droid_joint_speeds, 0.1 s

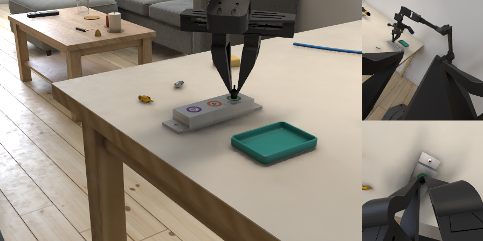R joints 34 52 44 0 84 169, 532 -148 40, 0 0 -100, 72 -70 0, 8. L joints 48 -23 152 142 38 46, 241 154 226, 33 -94 -12, -89 -35 29, 66. Camera 132 -674 275, 47 79 -40, 86 -51 0

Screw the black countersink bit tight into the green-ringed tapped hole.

[0.00, 0.00, 0.00, 0.00, -0.01, 0.00, 0.66, 0.00, 0.00, 0.00, 0.00, 0.00, 0.00, 0.00]
